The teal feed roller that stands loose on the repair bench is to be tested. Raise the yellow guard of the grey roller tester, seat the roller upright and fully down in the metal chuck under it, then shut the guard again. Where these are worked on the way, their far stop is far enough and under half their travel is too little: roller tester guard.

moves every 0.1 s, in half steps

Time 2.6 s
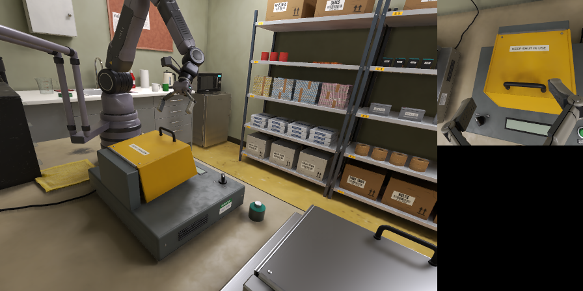C521 R465536408474575440412508547092

R490538501510550509500
R489538499509538508500
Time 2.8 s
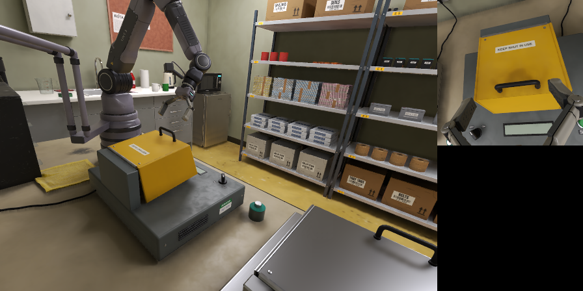C521 R464540408461576448422503562092

R490534497506524504500
R495518497503512501500
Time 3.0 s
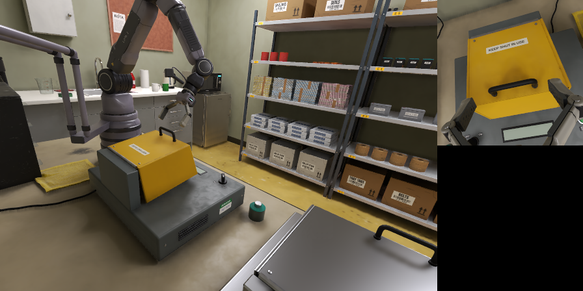C521 R463543408456577453427500568092

hold
R500500500
hold
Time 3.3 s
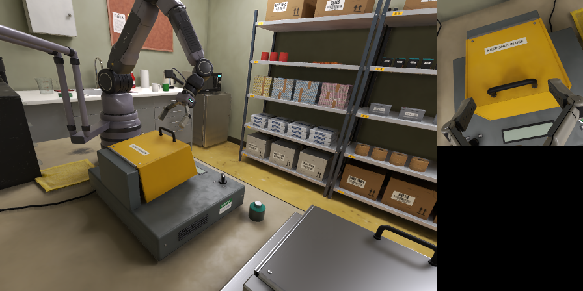C521 R463543408456577453427500569092

R497504499
R492518494
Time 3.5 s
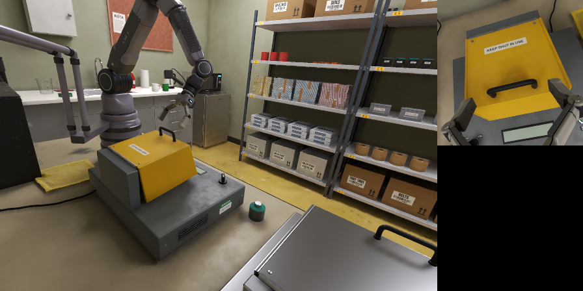C521 R463544408456577453427500569092

R488530489
R490532489
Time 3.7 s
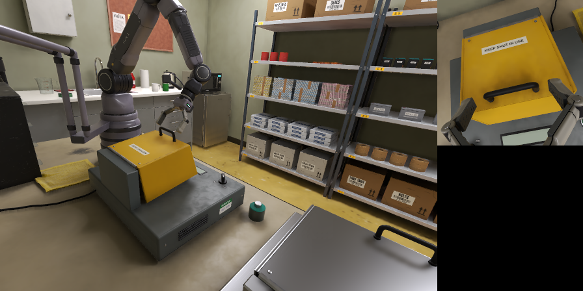C521 R461547406456577453427500569092

R493528492500500500468
R494518496
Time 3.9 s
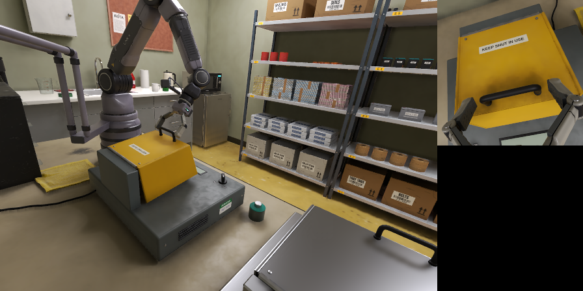C521 R460551405456577453427500569089

R497506497
hold
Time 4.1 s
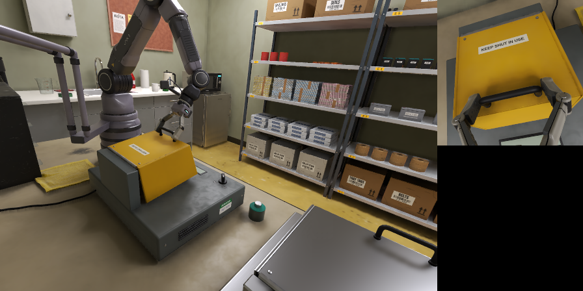C521 R460551405456577453427501568076

R500500500
hold
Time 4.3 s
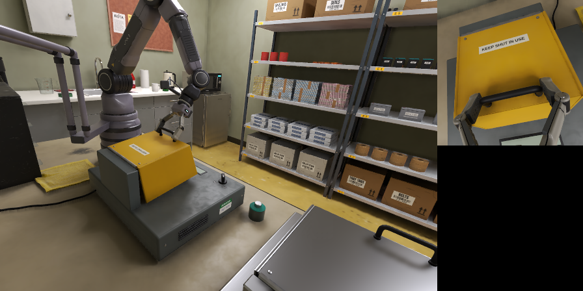C521 R460551405456577453427501568076

hold
R494476494
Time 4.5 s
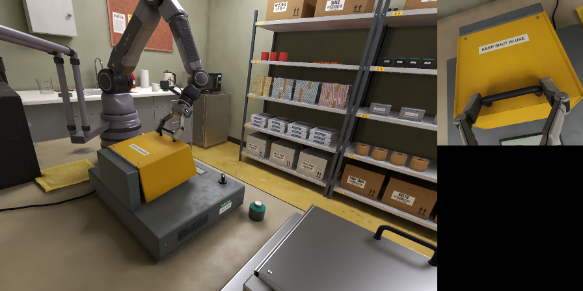C521 R460551405456577453427500568076

R485448486
R473426471502500499500
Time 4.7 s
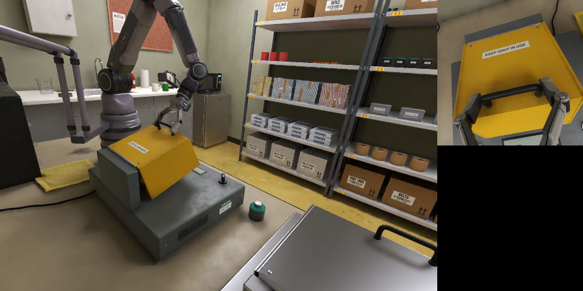C521 R459544403457577454427500568076

R461416458504500499500
R449422443503500497500
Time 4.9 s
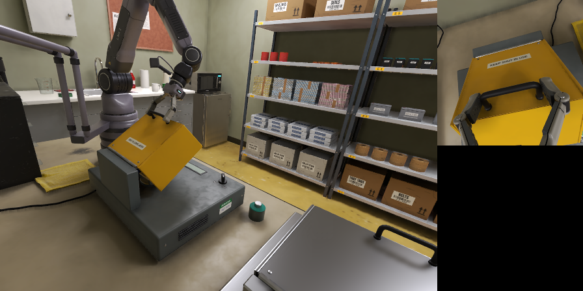C521 R454534399458579455427500568076

R440432436505502496500
R433450428506502494500
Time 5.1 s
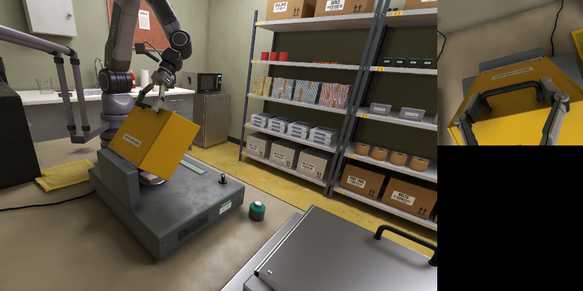C521 R448527392459581457427500569076

R429464423508500491500
R426482419509500490500
